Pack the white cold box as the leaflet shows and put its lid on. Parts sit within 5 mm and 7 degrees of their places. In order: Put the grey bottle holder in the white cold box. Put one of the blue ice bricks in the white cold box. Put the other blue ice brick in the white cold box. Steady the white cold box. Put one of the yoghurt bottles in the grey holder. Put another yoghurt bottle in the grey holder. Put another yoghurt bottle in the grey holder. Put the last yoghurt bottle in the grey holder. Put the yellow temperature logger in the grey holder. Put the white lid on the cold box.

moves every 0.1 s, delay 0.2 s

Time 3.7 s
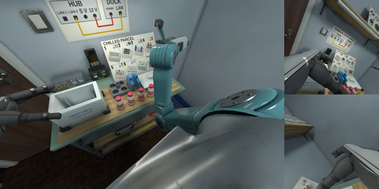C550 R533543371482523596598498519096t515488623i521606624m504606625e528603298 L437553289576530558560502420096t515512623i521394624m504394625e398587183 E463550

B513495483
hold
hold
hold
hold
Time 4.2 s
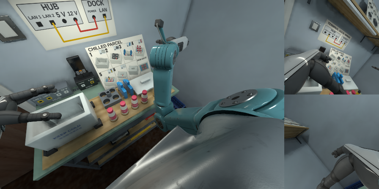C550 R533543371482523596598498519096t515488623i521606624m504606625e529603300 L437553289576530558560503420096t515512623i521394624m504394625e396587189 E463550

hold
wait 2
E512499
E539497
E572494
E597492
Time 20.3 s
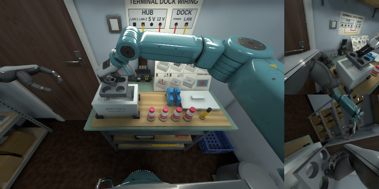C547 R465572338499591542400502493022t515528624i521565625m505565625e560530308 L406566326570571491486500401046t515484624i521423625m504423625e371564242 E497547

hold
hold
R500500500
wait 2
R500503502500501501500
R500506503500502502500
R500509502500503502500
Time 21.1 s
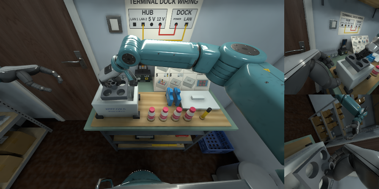C547 R465576338498591542400501491022t515528624i521565625m505565625e560533308 L406566326570571491486500401046t515484624i521423625m504423625e371564242 E497547

R499510500
R499511498
R500512498e500503500
R500516501497500500500e499506500
R500519504494500500500
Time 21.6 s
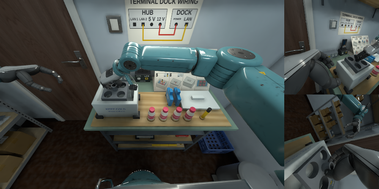C547 R465581338497591542400499495022t515528624i521565625m505565625e560536308 L406566326570571491486500401046t515484624i521423625m504423625e371564242 E497547

R500526506491500500500
R500530507490500500500
R500534505493500500500
R500536502
R500532500t502512497i500493498
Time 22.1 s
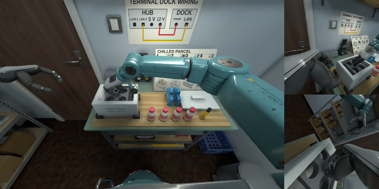C547 R465593340497595531400499495022t515528624i521565625m505565625e558543308 L406567326570571491486500401046t515484624i521423625m504423625e371564242 E497547

R500525500e499510498
R500514500
R500505500
hold
Rt501514496i499492497
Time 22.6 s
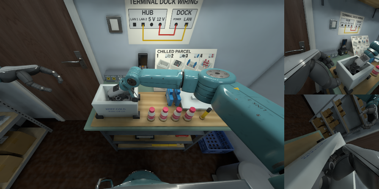C547 R465608341497596529400499495022t516528624i521565625m505565625e557551307 L406567327570571491486500401046t515484624i521423625m504423625e371564242 E497547

Rt502516496i499490497m500494498
Rt502518495i499489497m500493498
Rt501514497i500492498m500495499
Rt500504499i500497499m500498499
R500500500t500499500i500501500m500501500
Rt500499500i500502500m500502500
R500498500t500498500i500502500m500502500 L501499500
R501490501t500498500i500502500m500503500 L508496502
R504479501499502501500t500496500i500504500m500504500 L518493504
R511469502496506504500m500504500 L532494506500499500500
R519463503494509506500i500503500m500503500 L544498508
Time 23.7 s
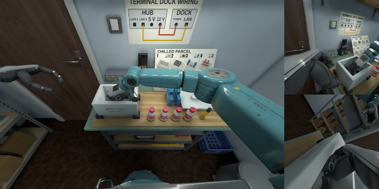C547 R465606341497596529400499495027t515525624i521567625m504568625e557550307 L407566327570571491486500401046t515484624i521423625m504423625e371564243 E497547

R528464504492512507500t500498500i500502500m500502500 L550502510500499500500
R533468505491513508500i500502500m500502500e539488497 L552504511500498500500
R537473506491513509500t500498500e541491494 L553506511
R540476506491514509500 L553507510501498500500
R542480505490514508500 L553508510
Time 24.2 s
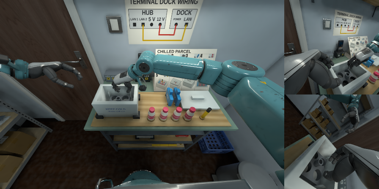C547 R476588342491598519402488513036t515522624i521572625m504572625e572543307 L430565331570571491488500401046t515484624i521423625m504423625e375567250 E497547

R543484505490513508500 L552509510500498500500
R544486506491513508500 L552509510500498501500e526514528
R545488506491514508500 L552510510500498501500e530515528
R546490506491514508500 L552510510500498500500
R546491506491513508500 L552511510
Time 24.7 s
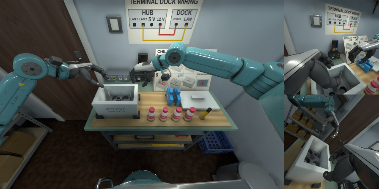C547 R498578345478597506411478540038t515520624i521573625m504573625e594542300 L458570337569572494491500400046t515484624i521423625m504423625e386574264 E497547

R546494506490513508500e532500476 L552511510501498500500
R547495506490514508500 L551511510
R547496506491514508500 L551512510500498501500
R547498505491513509500 L552512510500498501500
R547500505491513509500 L552513510500498500500e543507514
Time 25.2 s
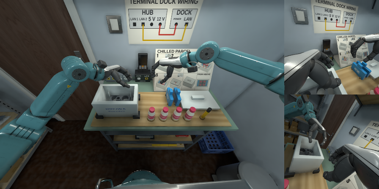C547 R523573347464593497429475566038t515520624i521573625m504573625e612543288 L486576343569572496494500400046t515484624i521423625m504423625e404579278 E497547

R547501506491514508500 L551514510501498500500e544506511
R547502506491514508500 L551514510501498500500e539498512
R547504505491513508500 L551514510500498500500e531487516
R547506505491513508500 L550516510500498500500e528480518
R546508505491514508500 L549517510500498500500e530477517
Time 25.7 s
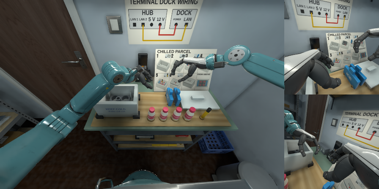C547 R548573350448585493452478585038t515520624i521573625m504573625e624545274 L514583349569573498497500400046t515484624i521423625m504423625e426581287 E497547

R546510505491514508500 L545517510500498500500e533481512
R545512504491513508500 L540516508e534486507
R544516504491513508500 L530515506501499500500e526489505
R542520504491514508500 L519513505e516490504
R537525504492512507500 L508509503500499500500e507492503
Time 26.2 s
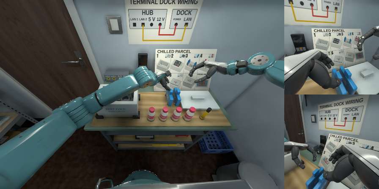C547 R572577353434575495478488597038t515520624i521573625m504573625e629545264 L540592354568573499500499400046t515484624i521423625m504423625e443571294 E497547

R530528503493510506500 L502504501e502494502
R518526502496506504500
R509521501498503501500
R503513500
R501505500
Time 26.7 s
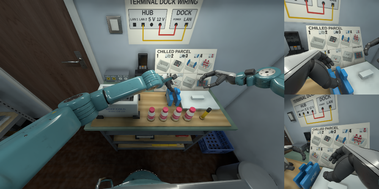C547 R589589355424565499498499600038t515520624i521573625m504573625e630548261 L545596355568573501501500400046t515484624i521423625m504423625e448567296 E497547

R500501500
hold
hold
R500500500 L500510502e500499501
L500519504e501498501
L500520503e501497501
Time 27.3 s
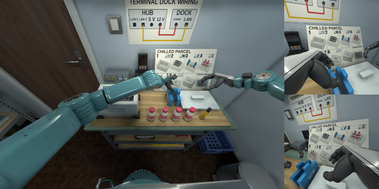C547 R590593355425566499499500600038t515520624i521573625m504573625e630550261 L545596355568573501501500400046t515484624i521423625m504423625e448567295 E497547

L500516501e500496501
L500510500e500498501
hold
hold
hold
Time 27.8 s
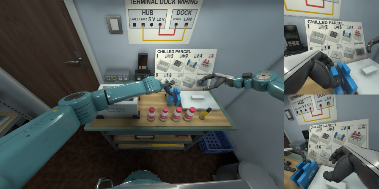C547 R590593355425566499499500600038t515520624i521573625m504573625e630549261 L545604356568573501501500400046t515484624i521423625m504423625e448566296 E497547

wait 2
Rt500496500i500505500m500504500 Lt500494500i500505500m500505500
Lt500489500i500511500m500511500
Lt500496500i500502500m500501500
Lt501489498i500506499m500503499
Lt500499500i500503500m500504500
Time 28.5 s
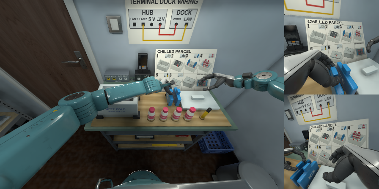C547 R590593355425566499499500600045t515517624i521577625m504577625e630549261 L545604356568573501501500400032t515477624i521430625m504430625e448566296 E497547

Lt500503500m500504500
Lt500502500i500499500m500499500
Lt501490498i500505499m500501499
Lt501480495i500511497m500505498
Lt502475493i499516496m500508498
R495499500 L500495500i499515495
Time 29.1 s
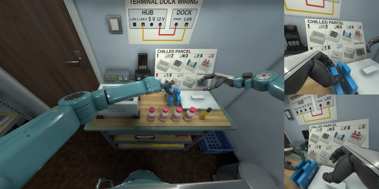C547 R590593355425566499499500600046t515517624i521578625m504577625e630549261 L545604356568573501501500400030t515476624i521431625m504430625e448566296 E497547

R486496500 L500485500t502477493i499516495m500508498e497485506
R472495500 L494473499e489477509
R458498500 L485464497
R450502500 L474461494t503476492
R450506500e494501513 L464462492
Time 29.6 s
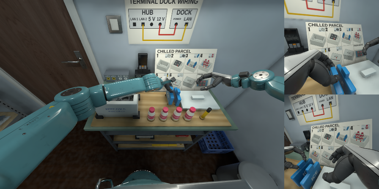C547 R584591355425566499499500600046t515517624i521578625m504577625e630549261 L544598356568573501501500400026t515474624i521432625m504432625e446561298 E497547

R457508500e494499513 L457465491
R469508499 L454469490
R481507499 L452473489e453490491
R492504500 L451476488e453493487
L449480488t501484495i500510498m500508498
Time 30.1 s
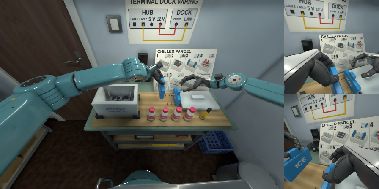C547 R561594355425566499499500600046t515517624i521578625m504577625e628549267 L525579351568573501501500400026t515473624i521432625m504432625e425551299 E497547

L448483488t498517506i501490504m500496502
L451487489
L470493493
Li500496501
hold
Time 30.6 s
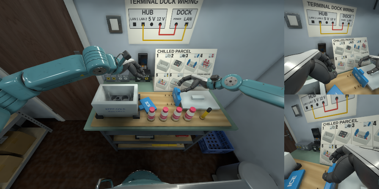C547 R559595355425566499499500600046t515517624i521578625m504577625e627549268 L498568345568573501501501400013t516466623i521438625m504436624e400547289 E497547

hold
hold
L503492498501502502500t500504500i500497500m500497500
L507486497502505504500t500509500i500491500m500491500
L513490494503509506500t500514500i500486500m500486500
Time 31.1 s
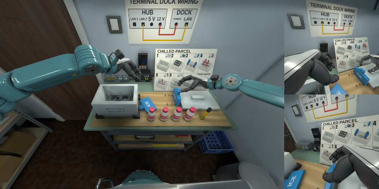C547 R559595355425566499499500600046t515517624i521578625m504577625e627549268 L496568344568573501501500400023t515472624i521434626m504434625e398546288 E497547

L518499491505512509500t500517500i500483500m500483500
L520508490506514511500t500518500i500483500m500482500
L519515491506515511500t500518500i500483500m500482500
L516519493505515511500t500514500i500487500m500487500
L514521494505515511500
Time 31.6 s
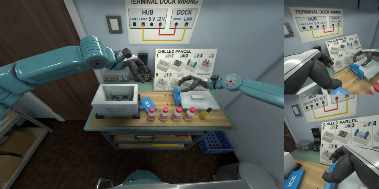C547 R559595355425566499499500600046t515517624i521578625m504577625e627549268 L503566341557582495483506402061t515491625i521415626m504415625e404542292 E497547

L512522494506515511500
L511523495506515511500
L510524495506515511500
L509524496506515511500
L507525496505515511500
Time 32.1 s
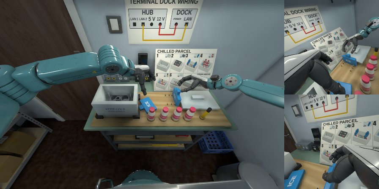C547 R559595355425566499499500600046t515517624i521578625m504577625e627549268 L509578337537593491454509412088t515505624i521402626m504402625e411542295 E497547

L507525497505515510500
L506525497506515510500
L505526497506515511500
L505526498506515511500
L505526498506514511500
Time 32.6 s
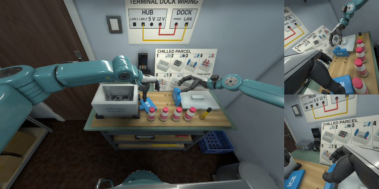C547 R559595355425566499499500600046t515517624i521578625m504577625e627549268 L513591335515599493430506429088t515505624i521402626m504402625e419543298 E497547

L503524498505513510500
L502523499505512509500
L502521499504510507500
L501518499502506505500
L500511500501503502500
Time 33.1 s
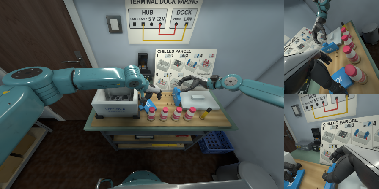C547 R559595355425566499499500600046t515517624i521578625m504577625e627549268 L514605335495600502414497450088t515505624i521402626m504402625e427546300 E497547

L500504500
L500501500
hold
hold
hold
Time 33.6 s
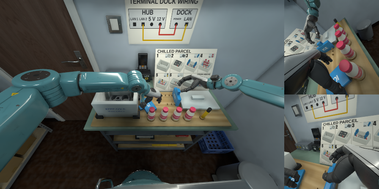C547 R559595355425566499499500600046t515517624i521578625m504577625e627549268 L514610334491599505411494455088t515505624i521402626m504402625e429547300 E497547

L500509500500500501500
L500518500
L501522500
L501520500
L500517500
L499514500
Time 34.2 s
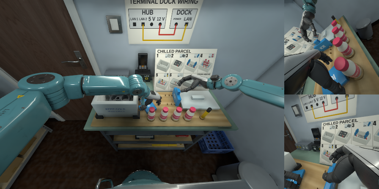C547 R559595355425566499499500600046t515517624i521578625m504577625e627549268 L514616334490599505411493455088t515505624i521402626m504402625e430551300 E497547

L500508500
hold
L500500500
hold
Lt500498500i500501500m500503500
